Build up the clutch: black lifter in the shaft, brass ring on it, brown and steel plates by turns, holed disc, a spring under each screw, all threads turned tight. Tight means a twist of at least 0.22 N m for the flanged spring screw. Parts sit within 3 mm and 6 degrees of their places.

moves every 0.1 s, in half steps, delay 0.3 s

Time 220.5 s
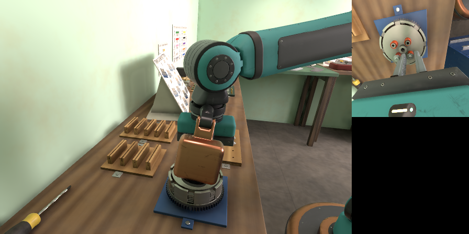C523 R516575345500600500600500494022

R503496502501364498500
R502496501501364498500
R502498501501370498500
R502498501500410500500
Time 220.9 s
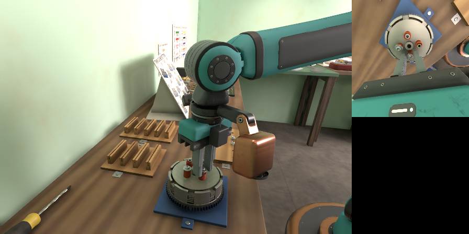C523 R516575345499600500571500570022

R503496499500454500500
hold
hold
R502498501
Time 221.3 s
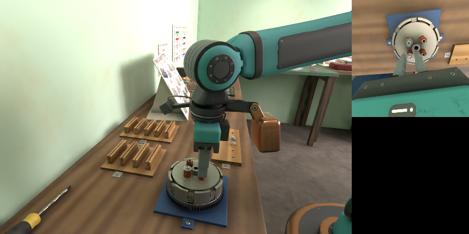C523 R516575345500600500503500600022

R503498502500508500478
R503498502500546500500
R503498502500592500500
R503498502500624500500
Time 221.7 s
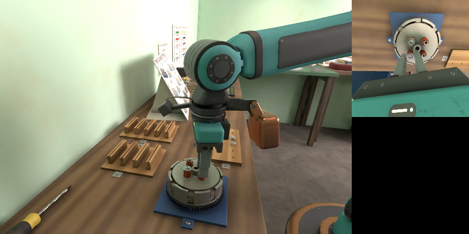C523 R516575345500600500498500600022

R503498502500636500500
R503498502500638500500
R503498502500638500500
R503498502500638500500
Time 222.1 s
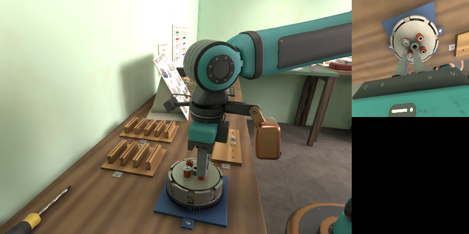C523 R516575345500600500539500592017

R503498502500638500500
R503498502502638501500
R503498502502638501500
R503498502502638501500
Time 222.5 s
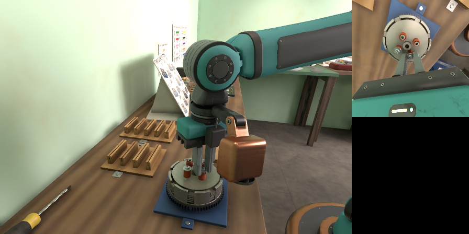C523 R516575345500600500595500533017

R503498502500638500500
R503498502500638500500
R503498502502638501500
R503498502502638501500
